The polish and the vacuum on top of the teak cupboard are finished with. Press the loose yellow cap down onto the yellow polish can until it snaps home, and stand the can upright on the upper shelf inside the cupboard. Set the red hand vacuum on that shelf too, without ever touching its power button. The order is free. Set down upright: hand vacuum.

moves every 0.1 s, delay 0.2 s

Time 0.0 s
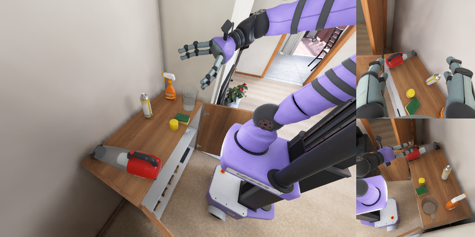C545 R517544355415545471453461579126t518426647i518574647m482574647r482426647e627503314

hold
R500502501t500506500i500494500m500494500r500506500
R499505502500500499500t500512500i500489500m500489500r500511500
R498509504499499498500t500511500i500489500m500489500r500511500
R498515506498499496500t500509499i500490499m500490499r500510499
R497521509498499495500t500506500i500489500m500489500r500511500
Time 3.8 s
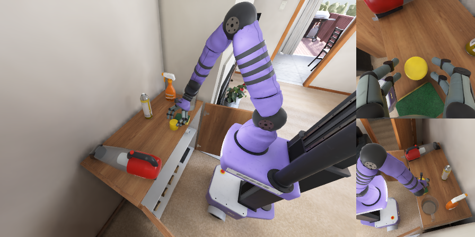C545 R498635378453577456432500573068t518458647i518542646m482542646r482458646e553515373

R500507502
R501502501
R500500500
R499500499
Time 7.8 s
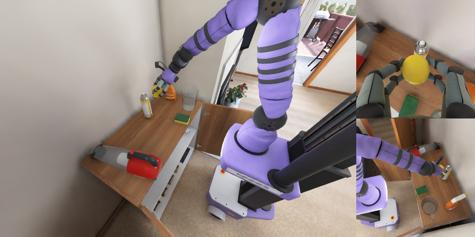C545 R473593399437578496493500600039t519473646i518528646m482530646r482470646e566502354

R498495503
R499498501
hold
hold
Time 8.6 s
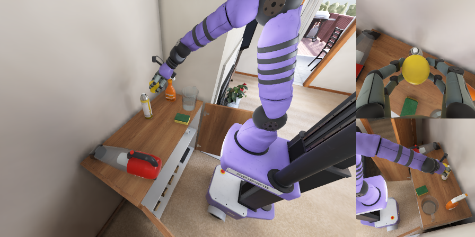C545 R469589401436577499499500600039t519473646i518528646m482530646r482470646e566502353

R471504499
R470506499
R476509499
R484512499
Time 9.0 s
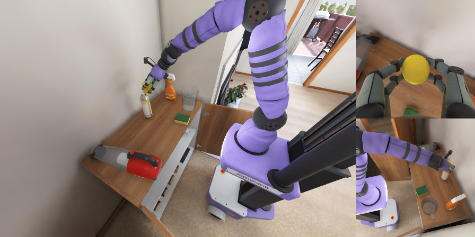C545 R458590401437577499499500600039t519473646i518528646m482530646r482470646e558506355

R492514499
R498515500
R500515501
R501513500
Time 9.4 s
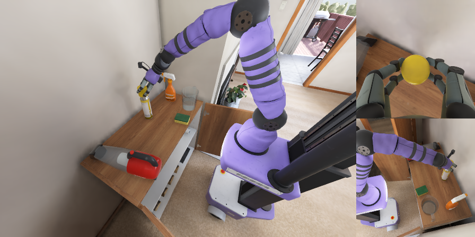C545 R452595401437577499499500600040t519472646i518528646m482531646r482469646e551510357

R500512499
R501511500
R501511500
R500513500
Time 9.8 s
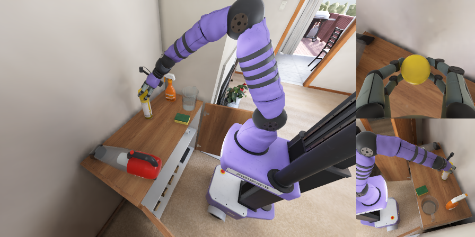C545 R452601401436577500499500600040t519472646i518529646m482531646r482469646e550511359

R500514500
R500514499
R500514499
hold
R500510500
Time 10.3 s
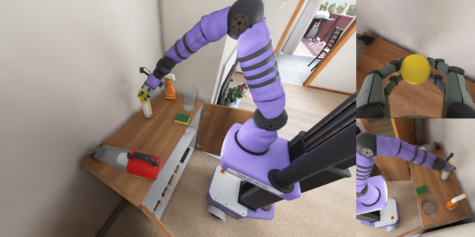C545 R452602401435576500499500600041t519472646i518529646m482531645r482469646e550512359

R500506500
R500500500500500498500
R500494499500500498500
R499492499500500498500
